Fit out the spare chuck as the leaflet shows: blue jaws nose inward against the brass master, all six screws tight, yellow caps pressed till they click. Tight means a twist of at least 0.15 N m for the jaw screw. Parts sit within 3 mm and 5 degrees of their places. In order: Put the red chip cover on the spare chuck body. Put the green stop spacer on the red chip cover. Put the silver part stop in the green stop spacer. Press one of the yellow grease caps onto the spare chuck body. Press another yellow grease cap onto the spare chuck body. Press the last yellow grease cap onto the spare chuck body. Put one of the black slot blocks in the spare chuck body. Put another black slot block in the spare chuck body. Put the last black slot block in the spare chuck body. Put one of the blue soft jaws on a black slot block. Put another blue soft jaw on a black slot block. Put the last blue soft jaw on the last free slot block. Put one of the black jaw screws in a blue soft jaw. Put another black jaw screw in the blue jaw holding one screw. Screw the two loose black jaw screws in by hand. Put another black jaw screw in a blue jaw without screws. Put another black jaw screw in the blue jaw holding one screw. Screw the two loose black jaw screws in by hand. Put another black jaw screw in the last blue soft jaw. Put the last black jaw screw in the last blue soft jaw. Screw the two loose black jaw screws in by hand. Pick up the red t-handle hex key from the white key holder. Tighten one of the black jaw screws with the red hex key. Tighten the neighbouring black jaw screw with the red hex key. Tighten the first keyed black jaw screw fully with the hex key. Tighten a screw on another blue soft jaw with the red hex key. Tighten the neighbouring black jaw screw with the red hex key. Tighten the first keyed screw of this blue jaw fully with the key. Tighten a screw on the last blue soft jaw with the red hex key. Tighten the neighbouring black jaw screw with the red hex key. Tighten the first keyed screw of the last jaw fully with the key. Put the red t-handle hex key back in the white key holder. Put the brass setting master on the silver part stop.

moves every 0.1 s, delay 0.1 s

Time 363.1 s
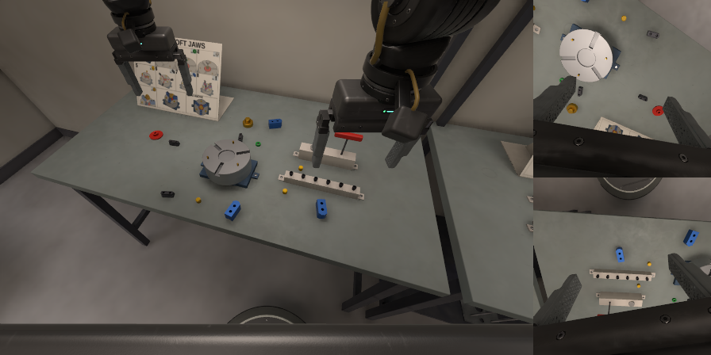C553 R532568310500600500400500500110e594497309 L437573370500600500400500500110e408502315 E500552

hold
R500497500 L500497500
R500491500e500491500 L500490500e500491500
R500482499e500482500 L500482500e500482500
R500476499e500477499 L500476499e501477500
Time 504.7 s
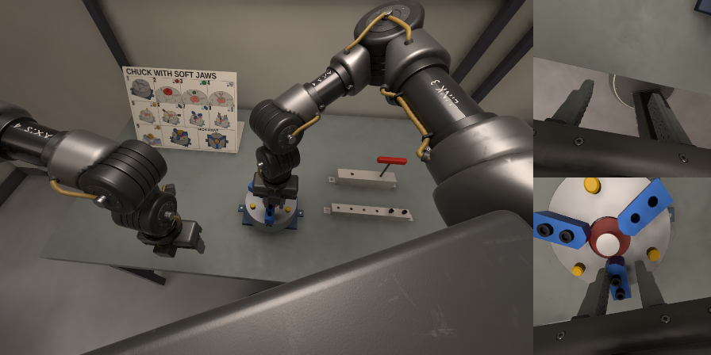C556 R501645324499600500600501490032e545546351 L447638292500600500600500491069e394541305 E483556

R502500473
R508500491
R509500508
R508500518
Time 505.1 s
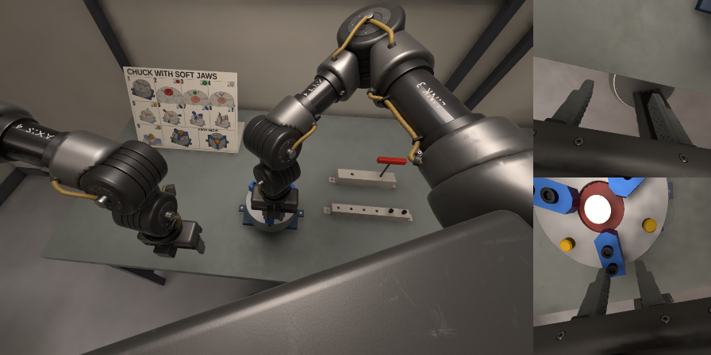C556 R503645317499600500600501491033e544547352 L447638292500600500600500491069e395542306 E483556

R507500523
R506501523
R500501517
R495500506
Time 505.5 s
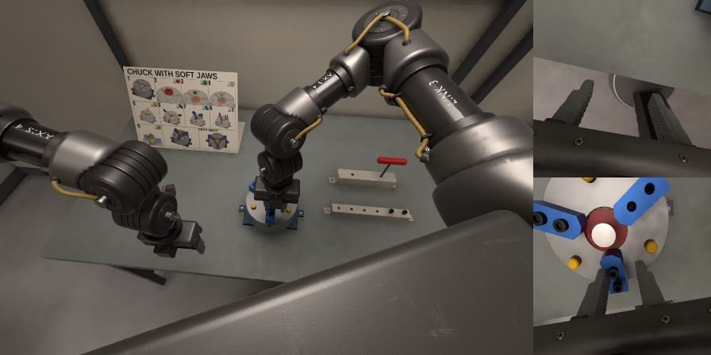C556 R503645325499600500600501491033e550546352 L447638292500600500600500491069e395542306 E483556

R493500485
R495500467
R502500473
R508499491
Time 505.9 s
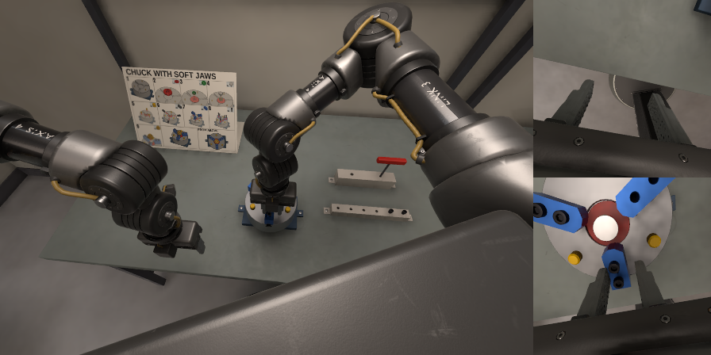C556 R501645317500600500600501491032e542548351 L447638292500600500600500491069e395542305 E483556

R509500508
R507501519e515495502
R508501524
R506500523
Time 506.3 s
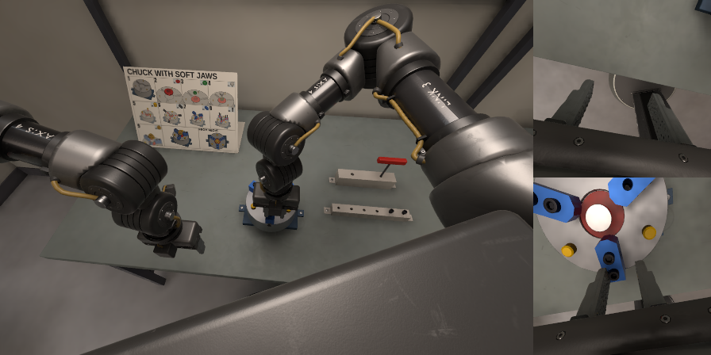C556 R503645320498600500600502491033e548546352 L447638292500600500600500491069e395542305 E483556

R500500516
R495500506
R493500485
R495500467
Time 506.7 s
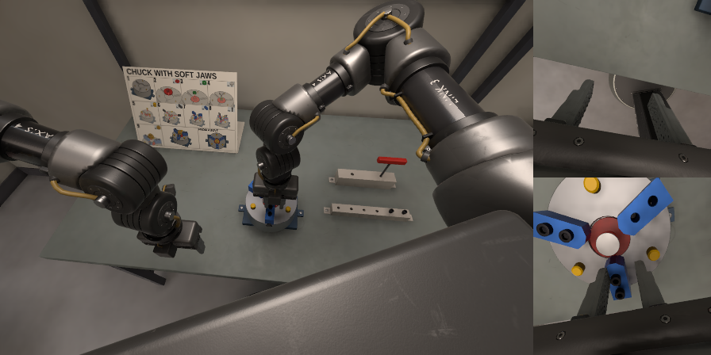C556 R501645325499600500600501490032e546546351 L447638292500600500600500491069e394542305 E483556

R502500473
R508500491
R509500508
R508501518
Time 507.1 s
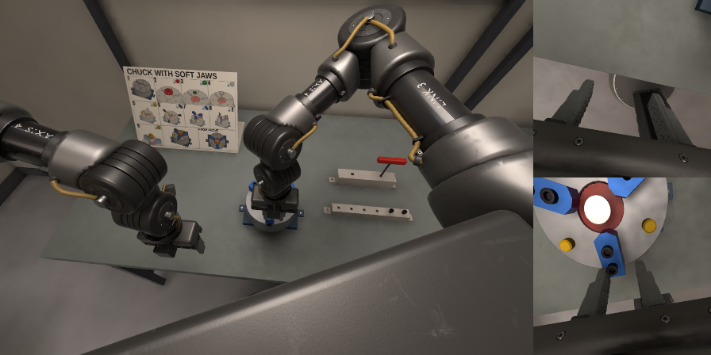C556 R503645317499600500600501491033e545547352 L447638292500600500600500491069e395542306 E483556

R508501524
R506501523
R501500517
R495500506e492497499
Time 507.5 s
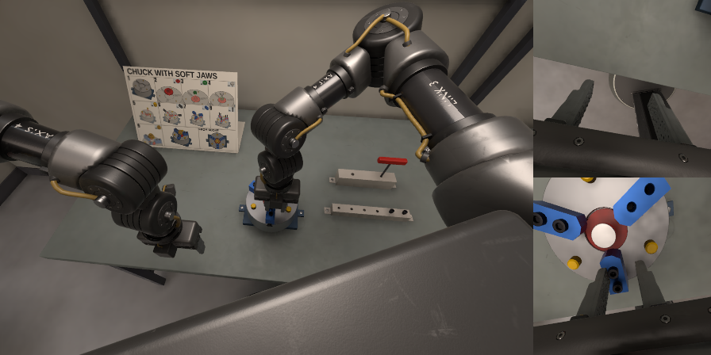C556 R503645324499600500600501491033e550547352 L447638292500600500600500491069e395542305 E483556

R493500485e481498498
R495500467e475501497
R502500473
R508500491
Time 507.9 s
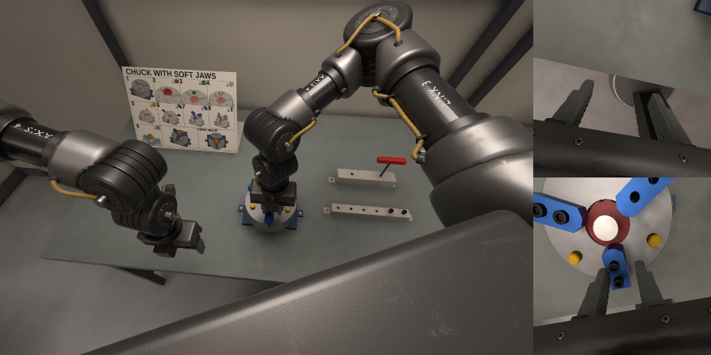C556 R501645317499600500600501491032e542547351 L447638292500600500600500491069e395542305 E483556

R509500508
R508500518
R508500523
R506500523
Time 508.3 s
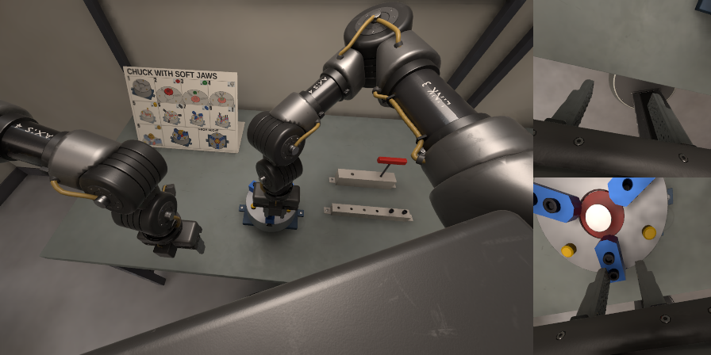C556 R503645320499600500600501491033e548547352 L447638292500600500600500491069e395542305 E483556

R501500517
R495501506
R493500485
R495500468
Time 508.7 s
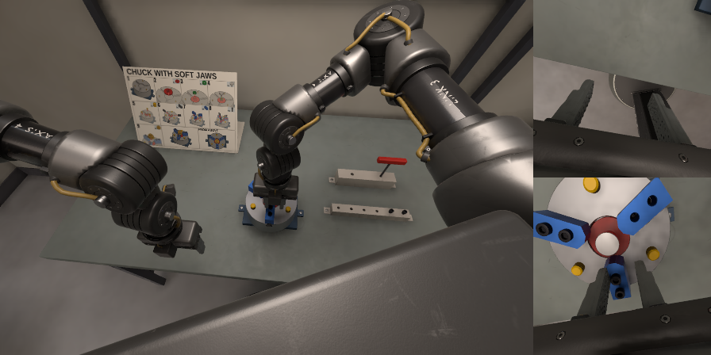C556 R501645324499600500600501490032e546547351 L447638292500600500600500491069e394542305 E483556

R502500474
R508500490
R509500508
R508500518
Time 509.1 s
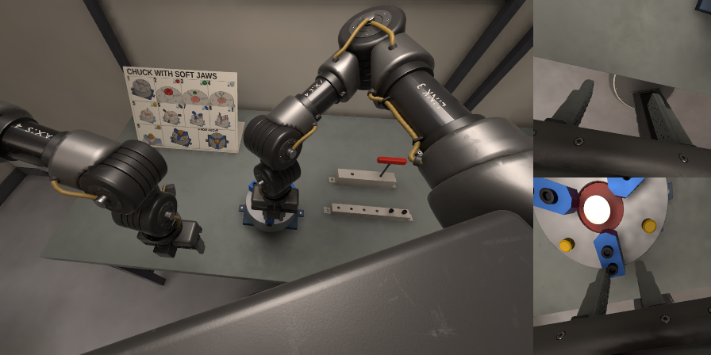C556 R503645317499600500600501491033e545548352 L447638292500600500600500491069e395542306 E483556

R508500524e517494502
R506501523e512494501
R501501517
R495500506
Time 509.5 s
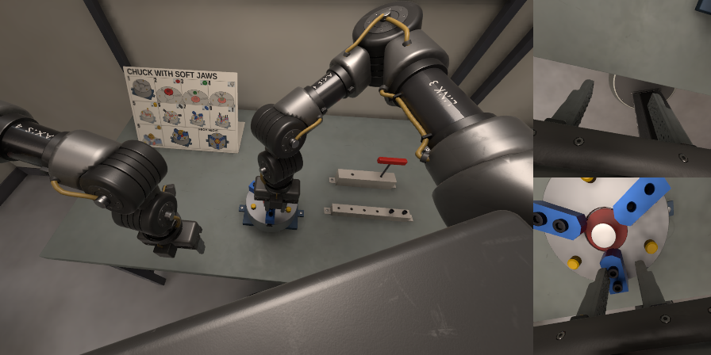C556 R503645324499600500600501491033e550546352 L447638292500600500600500491069e395542306 E483556

R493500485
R496500467
R502500473
R508499491
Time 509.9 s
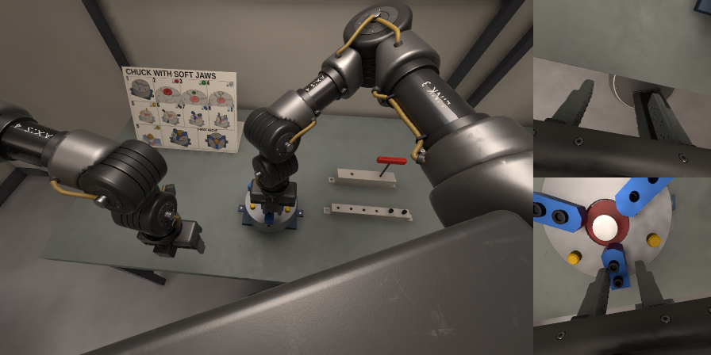C556 R501645317500600500600501491032e542547351 L447638292500600500600500491069e395541305 E483556

R509500508
R508501519
R508501524
R507501523
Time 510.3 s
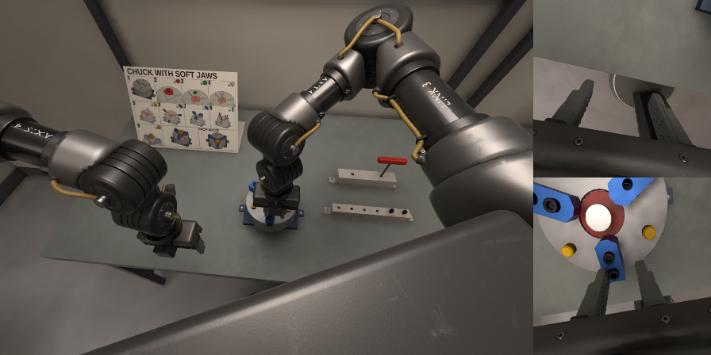C556 R503645320499600500600501491033e549547352 L447638292500600500600500491069e395542306 E483556

R501500516
R495500509
R494500504
hold
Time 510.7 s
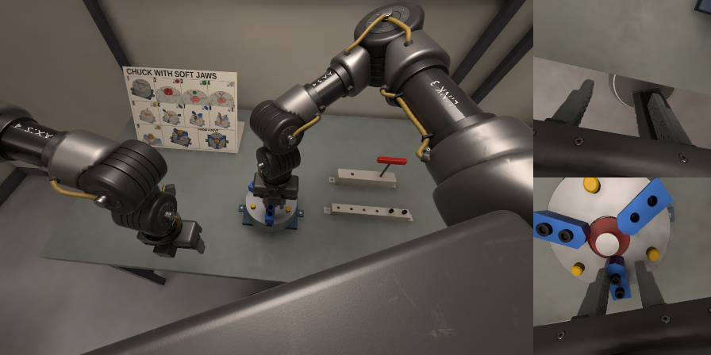C556 R501645326499600500600501491032e548547352 L447638292500600500600500491069e395542305 E483556

hold
hold
R500500481
R499500465500500499500e476501497
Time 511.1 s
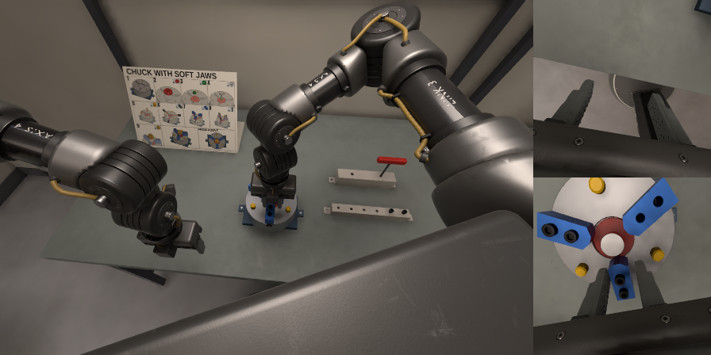C556 R501645325500600500600500490032e546547352 L447638292500600500600500491069e395542305 E483556

R503500472e483499498
R508499491
R508499508
R508501518
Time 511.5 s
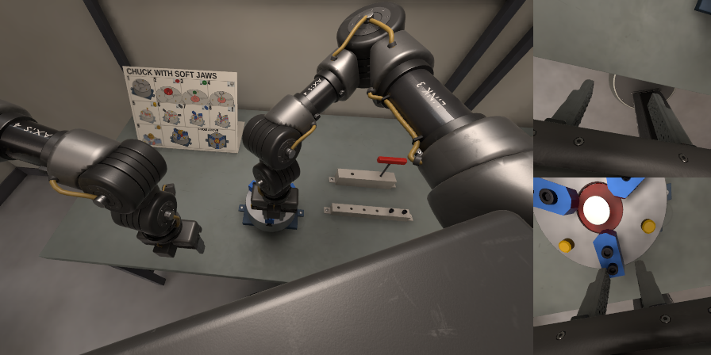C556 R503645317500600500600500491033e544547352 L447638292500600500600500491069e396542306 E483556

R508501524
R506501523
R501500517
R495500506
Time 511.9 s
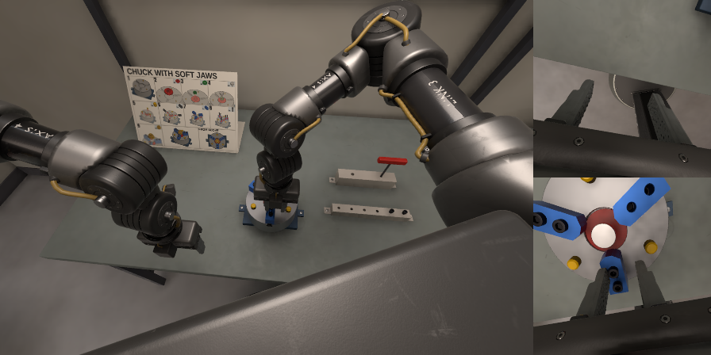C556 R503645324499600500600500491033e549546352 L447638292500600500600500491069e395542305 E483556

R493500485
R495500467
R502500472
R508500490
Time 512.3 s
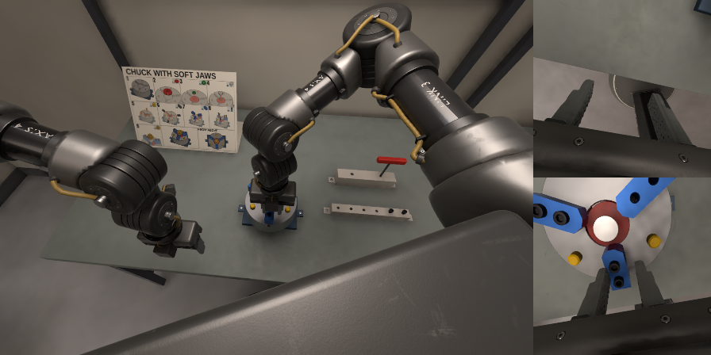C556 R501645317500600500600500491032e542548351 L447638292500600500600500491069e395542305 E483556

R509500509
R508500519
R508501524
R507501523e515495502
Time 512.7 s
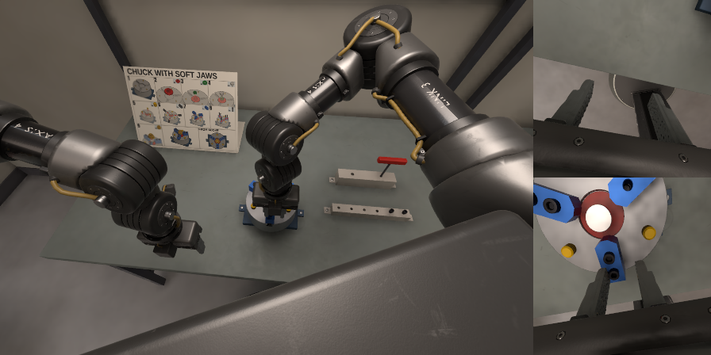C556 R503645321499600500600501491033e548547352 L447638292500600500600500491069e395542306 E483556

R501500516e502494500
R495500506
R493500485
R495500467
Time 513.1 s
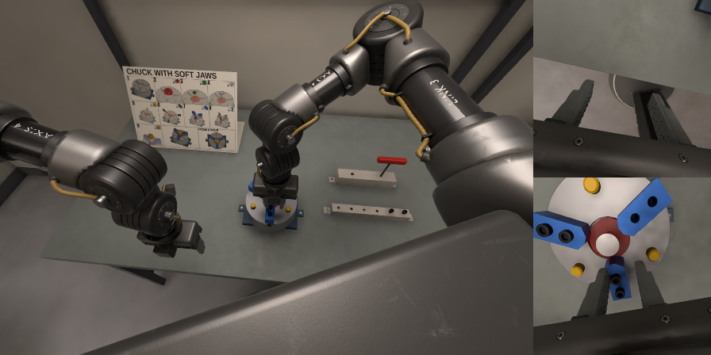C556 R501645325500600500600500490032e545546351 L447637292500600500600500491069e395541305 E483556

R502500473
R508500491
R509500508
R508500519
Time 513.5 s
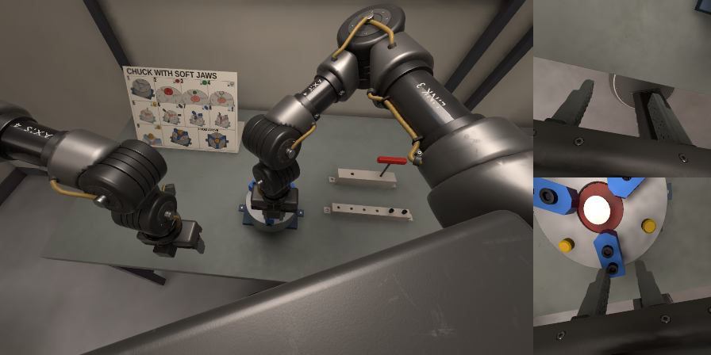C556 R503645316500600501600500490033e543547352 L447638292500600500600500491069e395541306 E483556

R508501524
R506501523
R500501516
R495500506
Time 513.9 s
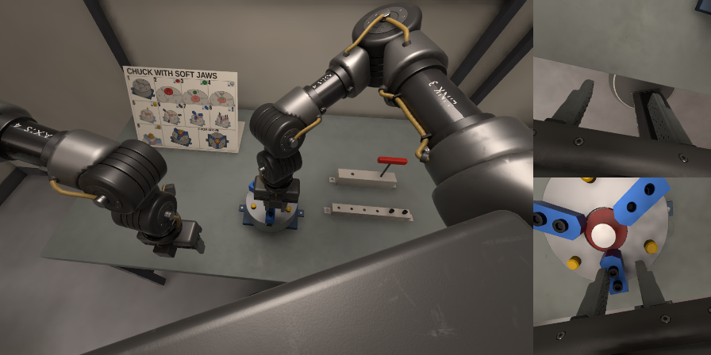C556 R503645325500600500600500491033e549547352 L447638292500600500600500491069e395541306 E483556

R493500485
R495500467e475500497
R502500473
R508499491
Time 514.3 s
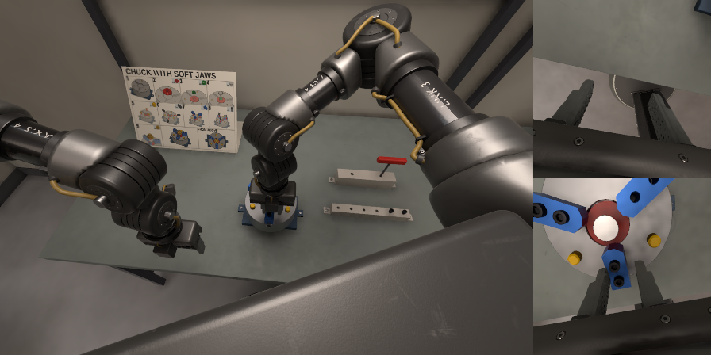C556 R501645317500600500600500491032e542547351 L447637292500600500600500491069e395541305 E483556

R509500508
R508501519
R508501524
R506501523
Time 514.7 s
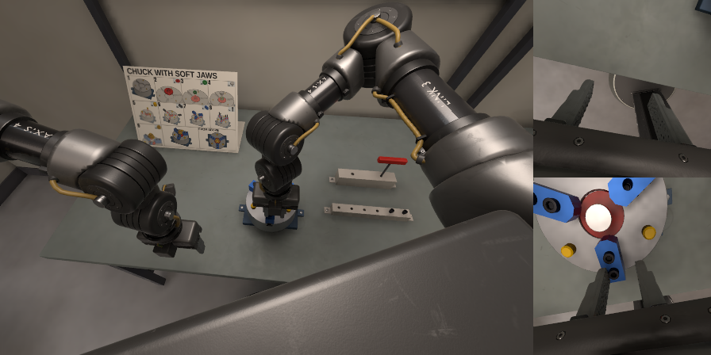C556 R503645321500600500600500491034e548547352 L447637292500600500600500491069e395541306 E483556

R501501517
R495500506
R493500485
R495500467
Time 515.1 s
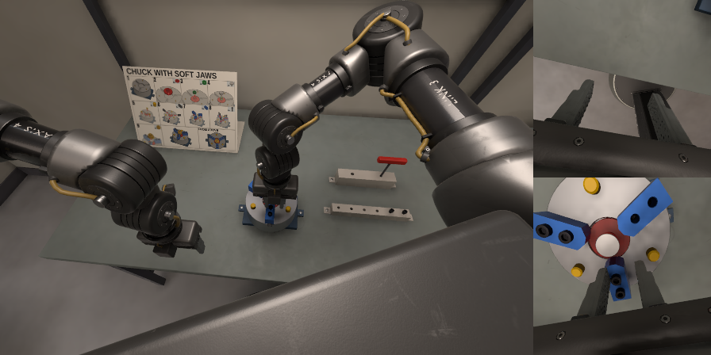C556 R501645325500600500600500490032e545547351 L447637292500600500600500491069e394541305 E483556

R502500473
R508499491
R509500508
R508501519
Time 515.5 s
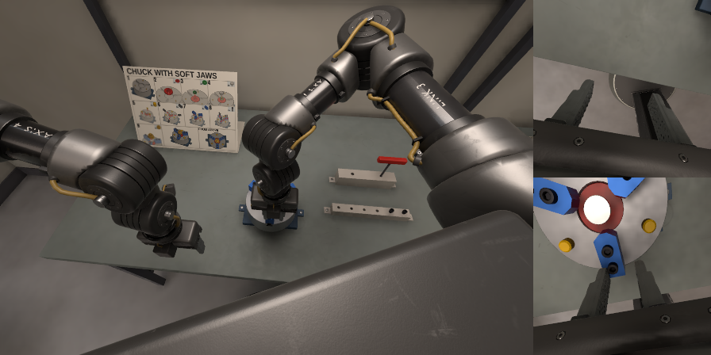C556 R503645317500600500600500491033e545548352 L447637292500600500600500491069e395541306 E483556

R508501524
R507500524e512493501
R501500517
R495501507
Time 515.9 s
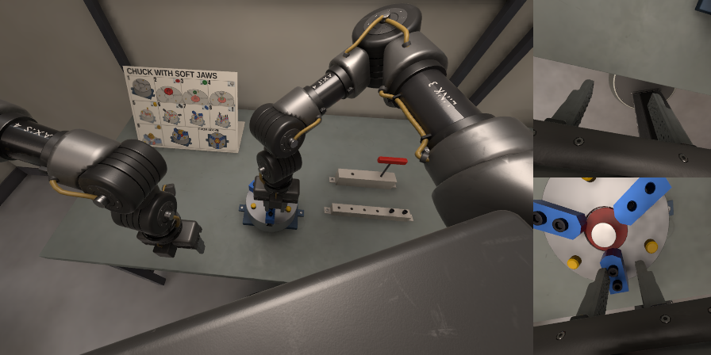C556 R503645324499600500600501491033e549546352 L447638292500600500600500491069e395542306 E483556

R493500485
R496500468
R502500473
R508500490
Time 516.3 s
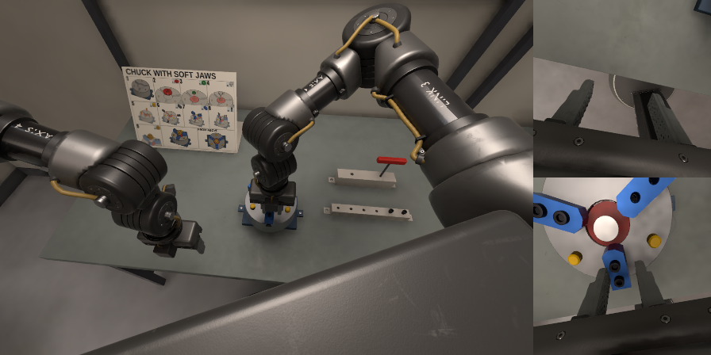C556 R501645317500600500600500491032e542548351 L447638292500600500600500491069e395542305 E483556

R509500508
R508500519
R508500524
R507500523
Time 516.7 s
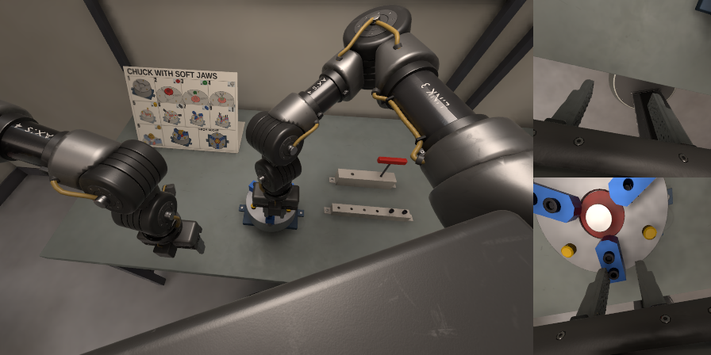C556 R503645320500600500600500491033e548547352 L447638292500600500600500491069e395542306 E483556

R501501517
R495501507
R494501485
R496500468e476500497
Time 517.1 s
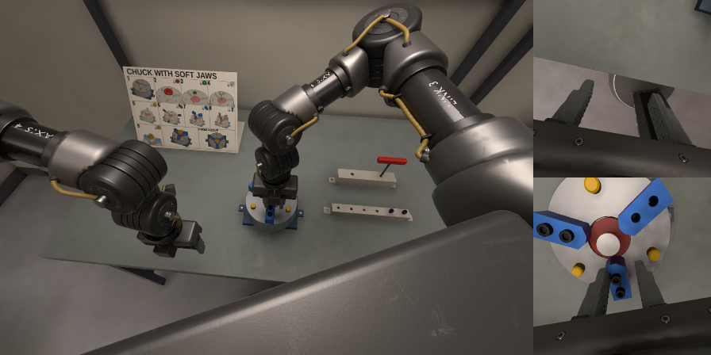C556 R501645325500600500600500490032e545548351 L447638292500600500600500491069e394542305 E483556

R502499473
R507499490
R508500508
R508501519
